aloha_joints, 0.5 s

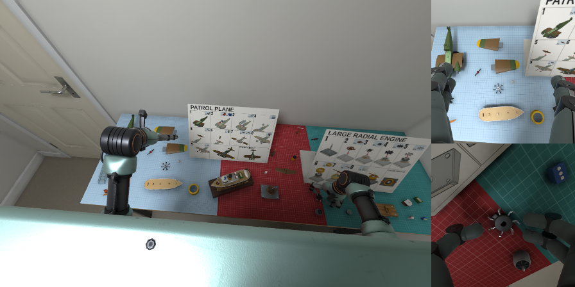R joints -3 31 67 34 -67 115, 359 -483 13, 0 0 -100, -61 -79 0, 48, tips 0 -33 130, 12 32 130, -12 32 130. L joints -10 5 136 0 -88 90, 460 260 318, 61 6 -79, -2 -100 -9, 126, tips 0 75 145, 12 -74 147, -12 -74 147. Torso joints 937. Base. Camera 119 4 863, 51 4 -86, 8 -100 0
[-0.182, 0.081, 2.368, -0.003, -1.535, 1.564, 1.00, 0.000, 0.075, 0.145, 0.012, -0.074, 0.147, -0.012, -0.074, 0.147, -0.051, 0.543, 1.169, 0.587, -1.175, 2.010, 0.38, 0.000, -0.033, 0.130, 0.012, 0.032, 0.130, -0.012, 0.032, 0.130, 0.937, 0.000, 0.000, 0.000]

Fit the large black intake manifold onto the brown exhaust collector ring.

[-0.182, 0.081, 2.368, -0.003, -1.535, 1.564, 1.00, 0.000, 0.075, 0.145, 0.012, -0.074, 0.147, -0.012, -0.074, 0.147, -0.033, 0.526, 1.122, 0.576, -1.150, 1.990, 0.38, 0.000, -0.033, 0.130, 0.012, 0.032, 0.130, -0.012, 0.032, 0.130, 0.937, 0.000, 0.000, 0.000]
